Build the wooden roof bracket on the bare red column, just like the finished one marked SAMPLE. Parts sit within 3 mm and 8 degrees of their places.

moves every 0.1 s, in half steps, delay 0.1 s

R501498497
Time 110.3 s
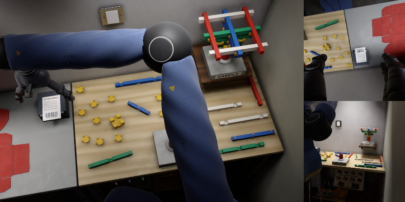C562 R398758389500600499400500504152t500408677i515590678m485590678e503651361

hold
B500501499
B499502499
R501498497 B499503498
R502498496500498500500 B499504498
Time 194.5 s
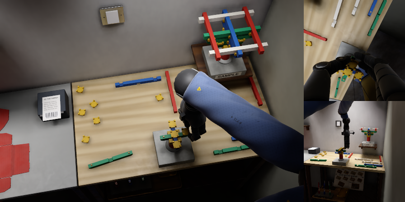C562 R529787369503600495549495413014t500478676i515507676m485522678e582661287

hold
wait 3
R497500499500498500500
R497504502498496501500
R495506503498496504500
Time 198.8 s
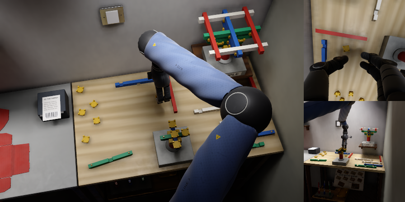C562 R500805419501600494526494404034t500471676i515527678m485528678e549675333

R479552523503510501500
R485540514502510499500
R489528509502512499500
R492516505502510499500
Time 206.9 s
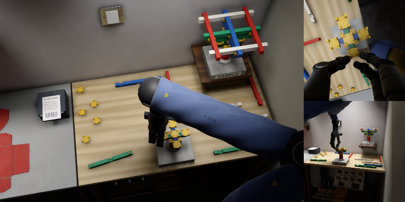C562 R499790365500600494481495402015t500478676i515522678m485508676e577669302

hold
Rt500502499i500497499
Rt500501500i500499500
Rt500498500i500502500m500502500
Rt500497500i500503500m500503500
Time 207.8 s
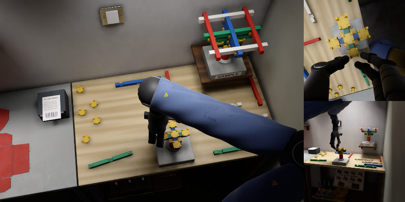C562 R499790365500600494481495402024t500473676i515526678m485513676e577669302

Rm500509501
hold
R496488498
R496474498
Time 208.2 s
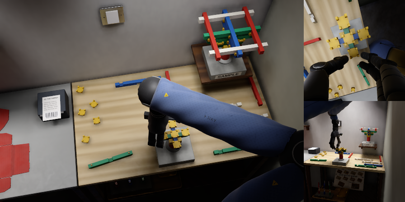C562 R499790365500600494481495402032t500472676i515527678m485525678e577669302

R484478494500496500500
R459502488500486500500e481494519
R435530485500480500500e470504541
R424550483500478500500e465518556
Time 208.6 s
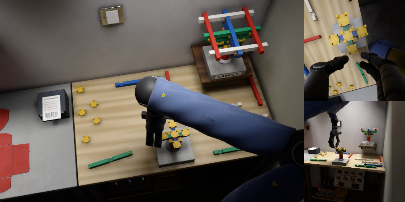C562 R495787363500600495485495401032t500472676i515527678m485526678e575667303

R423558484498480501500e464528562
R424560483498480501500e462532563
R424562483501478502500e459536562
R424564483501478502500e455538563
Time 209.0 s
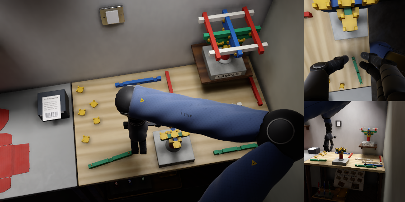C562 R479800360502600494501494400032t500472676i515527678m485526678e565671317

R428558485499480503500e457540559
R438550485499480503500e459534551
R452540488501478502500
R463530491501478502500
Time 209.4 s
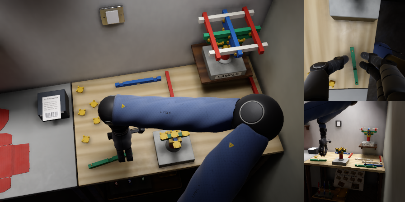C562 R465813357502600494517493402032t500472676i515527678m485526678e554677330

R474520493500482500500
R483510496500486500500
R489504498500490500500
hold
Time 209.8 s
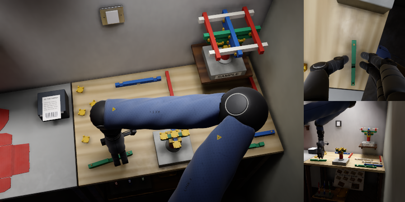C562 R459818356502600494530494405032t500472676i515527678m485526678e549680336

hold
hold
hold
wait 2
R499510498t500501500i500498499m500499500
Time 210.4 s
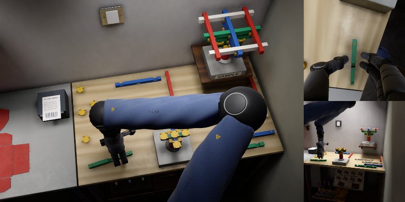C562 R458818356502600494532494406032t500472676i515527678m485526678e548680336

R499522498t500504499i500496499m500497499
R497530499t500501500i500498500m500499500
R497528499t500503499i500497499m500497499
R497520499t500500501i500500501m500500501
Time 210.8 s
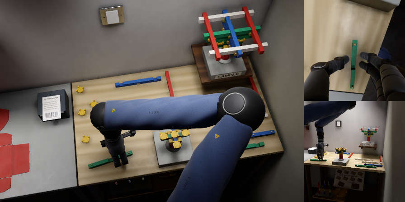C562 R458822356502600494532493406028t500474676i515524678m485524677e548684338

R499510498t500503499i500498499m500498499
R499504498t500500501i500499500m500500501
Ri500501500
Ri500501501
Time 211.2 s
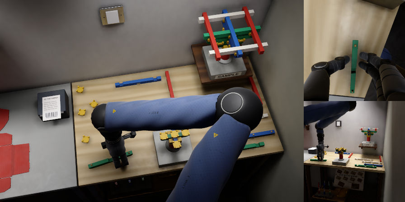C562 R459826356502600494532493406025t500476676i515523677m485523677e548686339

hold
Rt500504500i500496500m500495500
Rt500505500i500495500m500494500
Rt500505500i500495500
Rt500505500i500495500m500494500
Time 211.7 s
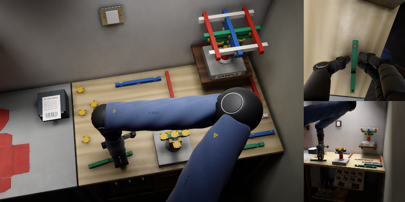C562 R459826356502600494532494406019t500478677i515521678m485520678e548686339

Rt500505500i500495500m500494500
Rt500505500i500495500m500494500
Rt500500499i500495500m500499500
Rt500504498i500498499m500496498
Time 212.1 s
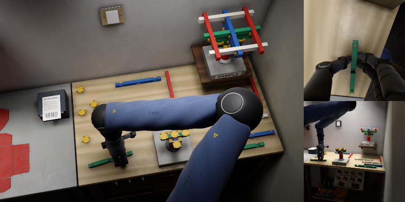C562 R459826356502600494532494406012t500482677i515517679m485516679e548686339

Rt500508497i500495498m500493497
Rt500513495i500493496m500490496
Rt500513495i500492496
Rm500490496
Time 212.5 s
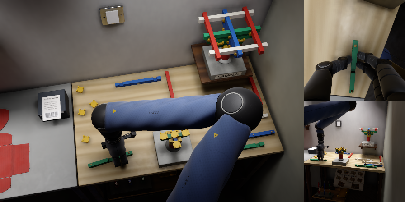C562 R459826356502600494532494406010t500483676i515516678m485515678e548686339

hold
hold
R497480499
R500460500e511476483
R507442500500502500500e518462472
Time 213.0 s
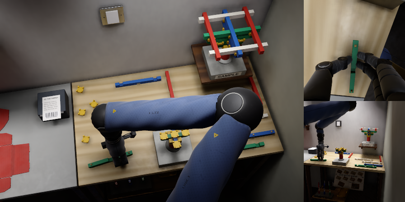C562 R459825356502600494532494406010t500483676i515516677m485515678e548685338

R517426501e524452460
R529410500498504501500e536444445
R539400501e542442437
R546398501500504500500e543444431
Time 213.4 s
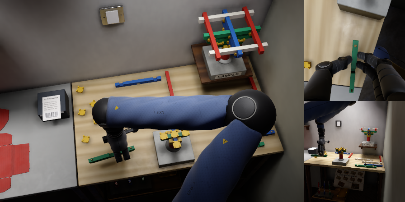C562 R463810356502600494531494405010t500483676i515516677m485515678e553675330

R550400503499504498500e544448428
R558408505499504498500e543456427
R565414508499504498500e546462427
R568432509499504498500e542474437
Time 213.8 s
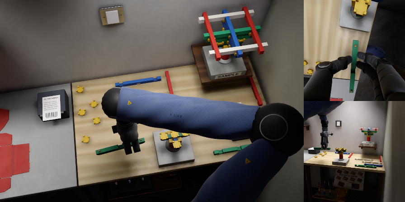C562 R474789357501600494528494404010t500483676i515516677m485515678e562663314

R561454510e535486451
R549472509499502498500e525494465
R532478508
R514488503
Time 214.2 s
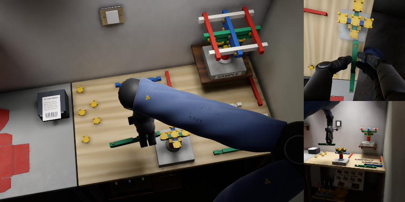C562 R488778359501600494526494404010t500483676i515516677m485515678e570658302

R502494499
hold
hold
R516496502500502500500
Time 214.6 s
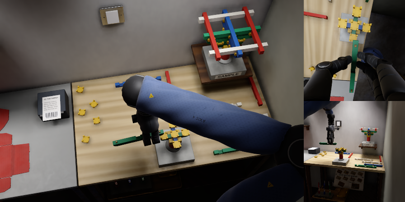C562 R490777360501600493526493404010t500483676i515516677m485515678e570658300

R536496508
R553496511500502500500
R562496515
R574504519500504500500e531514470
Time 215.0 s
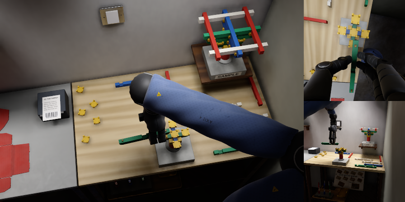C562 R497776361501600493524493403010t500483676i515516677m485515678e574659297

R584516522
R578522521501504497500
R566522517501504497500
R546518513501504497500
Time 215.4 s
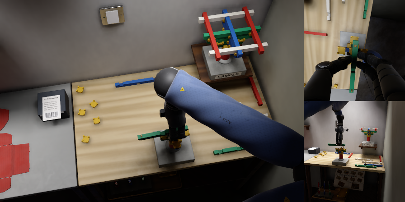C562 R514779366500600493522493403010t500483676i515516677m485515678e581663291

R533514510501504497500
R519508504502504499500
R511502502500504500500
R504500499
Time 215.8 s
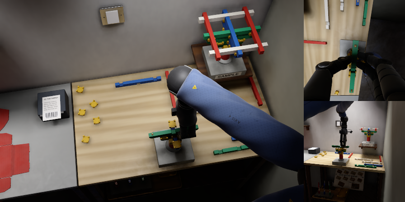C562 R522783368501600493519493402010t500483676i515516677m485515678e584667290

hold
hold
hold
hold
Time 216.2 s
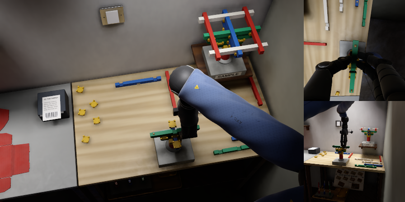C562 R523784368501600493518493402010t500483676i515516677m485515678e584667290

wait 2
R497498499501500502500
R499502498501500504500e511508491
R499506496501500504500e511510491
R498508497
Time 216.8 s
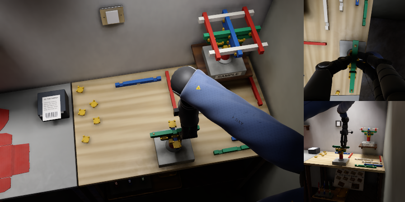C562 R523784368499600493518493402010t500483676i515516677m485515678e585668289

R497508499
R497506499
R497504499
hold
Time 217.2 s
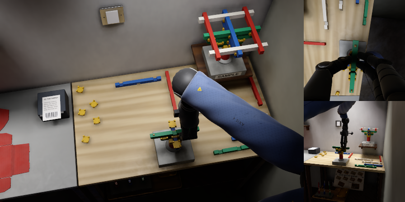C562 R523787368498600493518493402010t500483676i515516677m485515678e586669289

hold
hold
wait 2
R499492498
R499488498
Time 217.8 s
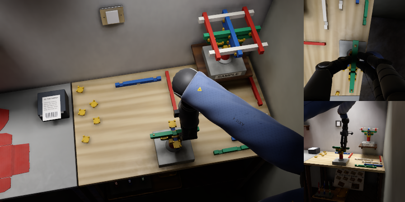C562 R523787368498600493518493402010t500483676i515516677m485515678e586669289

R496486498
R496484498
R496484498
R497486499
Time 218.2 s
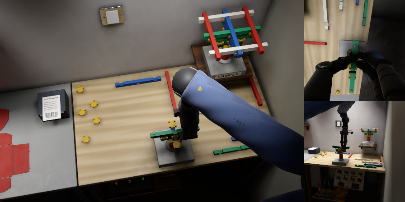C562 R523784368498600493518494402010t500483676i515516677m485515678e586668288

R497490499
hold
hold
hold
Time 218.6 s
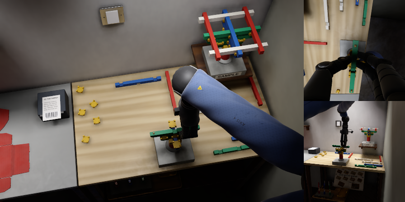C562 R523783368498600493518494402010t500483676i515516677m485515678e585667288

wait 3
R499500498502498499500
R499504498502498496500
R497508499
R497508499
R497508499
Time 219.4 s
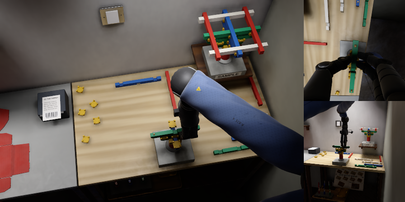C562 R524784368500600494519494402010t500483676i515516677m485515678e585668288

R497506499
R497504499502500499500
hold
R498498497
